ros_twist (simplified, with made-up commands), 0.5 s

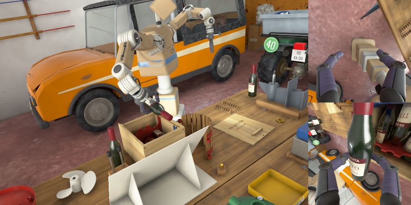R 75 -631 251, 24 61 -76, -60 -52 -60, 50, tips 0 -32 145, 0 35 146. L 373 294 292, 6 -20 -98, 11 -97 21, 86, tips 0 52 146, 0 -51 147. Base. Camera 364 -1589 730, -26 87 -42, 97 22 -14

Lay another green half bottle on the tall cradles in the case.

right_twist: {linear: {x: -0.005, y: -0.010, z: -0.043}, angular: {x: -0.04, y: -0.07, z: 0.05}}
right_gripper: {position: 0.036}
right_thumb: {thumb_x: 0.000, thumb_y: 0.000, thumb_z: 0.000}
right_index: {index_x: 0.000, index_y: 0.000, index_z: 0.000}
left_twist: {linear: {x: 0.002, y: 0.001, z: -0.001}, angular: {x: 0.00, y: 0.00, z: 0.00}}
left_gripper: {position: 0.086}
left_thumb: {thumb_x: 0.000, thumb_y: 0.000, thumb_z: 0.000}
left_index: {index_x: 0.000, index_y: 0.000, index_z: 0.000}
cmd_vel: {linear: {x: 0.000, y: 0.000}, angular: {z: 0.000}}
